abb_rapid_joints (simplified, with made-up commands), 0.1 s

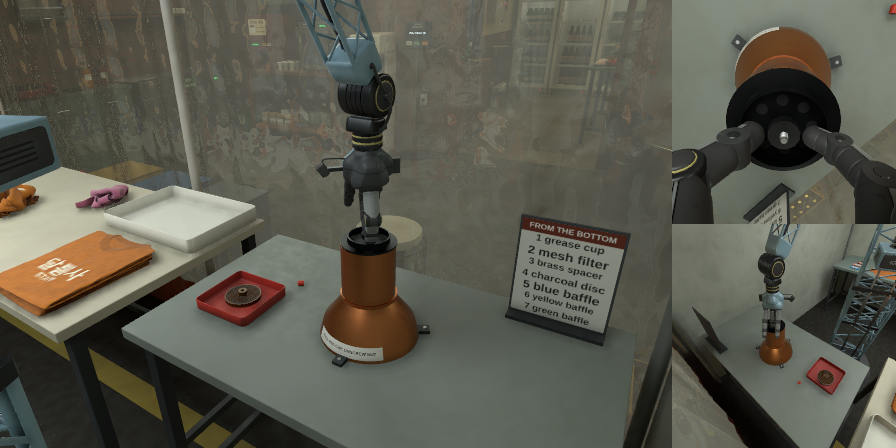R joints 65 56 18 98 -30 31 -46, 487 -539 266, 1 -1 -100, 95 30 1, 36, tips 0 -31 176, 30 125 157, 0 28 178, -30 125 157. Torso joints 789. Camera -402 -689 693, 88 22 -42, 22 -97 -3
MoveAbsJ [65.2,55.6,18.5,98.0,-30.2,30.7,-45.5], v10, fine, tool0;
g_MoveTo 35.9;
Set_thumb [0.0,-31.1,176.1];
Set_index [30.3,124.8,156.9];
Set_middle [0.0,28.1,177.9];
Set_ring [-30.3,124.8,156.7];
Set_torso [789.5];

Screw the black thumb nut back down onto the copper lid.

MoveAbsJ [69.6,57.2,24.5,97.8,-38.6,33.2,-67.1], v300, fine, tool0;
g_MoveTo 35.7;
Set_thumb [0.0,-31.4,176.1];
Set_index [30.3,124.8,157.1];
Set_middle [0.0,27.4,177.8];
